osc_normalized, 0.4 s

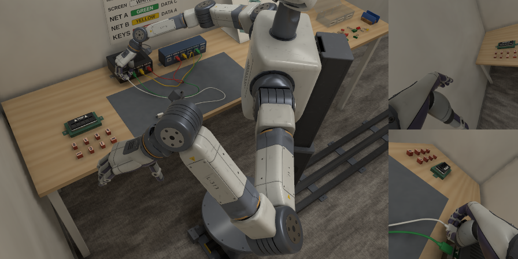R 666 -345 49, 1 2 -100, 78 63 2, 14, tips 14 32 124, 23 62 125, 6 62 125, -10 43 56, -22 42 51. L 396 483 478, 0 0 -100, -100 0 0, 96, tips 15 12 123, 21 -106 124, 4 -106 125, -13 -107 122, -28 -104 102. Base. Camera 243 875 1097, 4 -66 -75, -99 -10 4

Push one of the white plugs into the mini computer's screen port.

[0.000, 0.000, 0.000, 0.000, 0.000, 0.000, 0.45, 0.000, -0.135, 0.022, 0.006, 0.089, 0.013, 0.000, 0.081, 0.011, 0.001, -0.008, 0.014, -0.002, -0.007, 0.005, 0.000, 0.000, 0.000, 0.000, 0.000, 0.000, -1.00, 0.000, 0.000, 0.000, 0.000, 0.000, 0.000, 0.000, 0.000, 0.000, 0.000, 0.000, 0.000, 0.000, 0.000, 0.000, 0.000, 0.000, 0.000]
